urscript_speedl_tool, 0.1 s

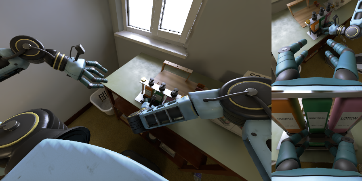R 114 479 289, 49 54 69, 82 0 -57, 41, tips 18 -29 131, 19 29 131, -19 29 131, -19 -29 132. L -147 279 304, 75 64 16, 22 -1 -98, 49, tips 18 33 131, 19 -32 131, -19 -33 131, -19 33 131. Base. Camera 531, 0 77 64, 100 0 0

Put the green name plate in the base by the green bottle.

speedl(in_tool([0.000, 0.000, 0.000, 0.00, 0.00, 0.00]), a=5) # right
rq_move(140) # right
set_thumb([0.000, -0.025, 0.000]) # right
set_index([0.000, 0.025, 0.000]) # right
set_middle([0.000, 0.034, 0.001]) # right
set_ring([0.000, -0.030, 0.000]) # right
speedl(in_tool([0.000, 0.000, 0.000, 0.00, 0.00, 0.00]), a=5) # left
rq_move(140) # left
set_thumb([0.000, 0.000, 0.000]) # left
set_index([0.000, 0.000, 0.000]) # left
set_middle([0.000, 0.000, 0.000]) # left
set_ring([0.000, 0.000, 0.000]) # left
set_base([0.000, 0.000, 0.00])
